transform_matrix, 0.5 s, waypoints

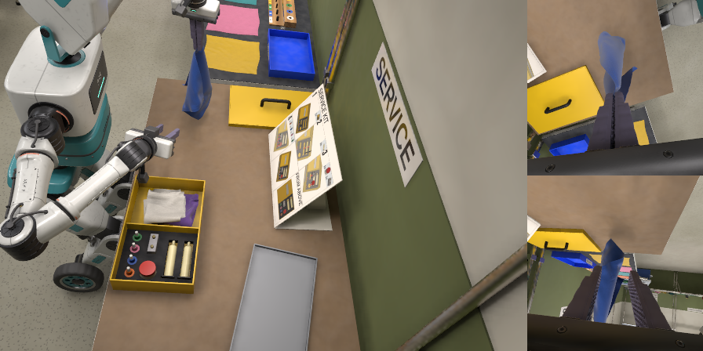R 362 -117 190, 25 85 -47, -96 28 0, 41. L 440 101 358, 5 19 -98, -97 24 0, 2. Base. Camera 494 -1046 1131, 13 63 -77, 99 -4 13
right matrix: -0.133 -0.959 0.250 0.362 -0.453 0.283 0.845 -0.117 -0.882 -0.001 -0.472 0.190; gripper: 0.041
left matrix: -0.238 -0.970 0.045 0.440 -0.952 0.243 0.185 0.101 -0.191 0.001 -0.982 0.358; gripper: 0.002
base: 0.000 0.000 0.000

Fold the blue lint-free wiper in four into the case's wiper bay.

left matrix: -0.239 -0.970 0.045 0.440 -0.952 0.243 0.185 0.101 -0.191 0.001 -0.982 0.359; gripper: 0.000
